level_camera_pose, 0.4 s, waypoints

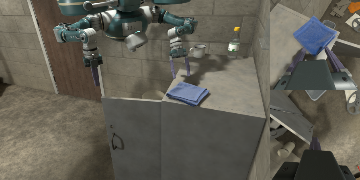R -212 424 842, 0 100 0, -93 0 -36, 0. L 218 460 949, 10 85 -51, -98 0 -19, 70. Camera 1435, -3 49 87, 100 7 0
R447606460500600500407500464000 L554615487510585449402500481070

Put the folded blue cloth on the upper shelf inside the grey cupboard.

L554620492510587452402500481070
